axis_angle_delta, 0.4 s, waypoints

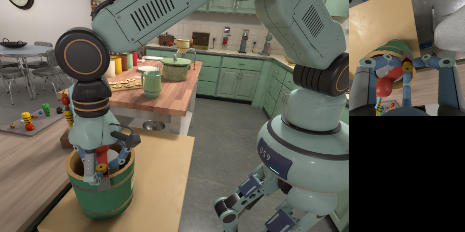R 595 56 886, 0 -1 -100, 95 30 0, 28, tips 0 -22 133, 19 11 132, -19 11 132. Base. Camera 546 390 1189, -28 -85 -45, -96 28 7

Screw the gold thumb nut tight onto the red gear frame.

position: 0.0 0.0 0.0; rotation: 0.01 0.01 1.00 54.6; gripper: 2.8; thumb: 0.0 0.0 0.0; index: 0.0 0.0 0.0; middle: 0.1 -0.1 0.0
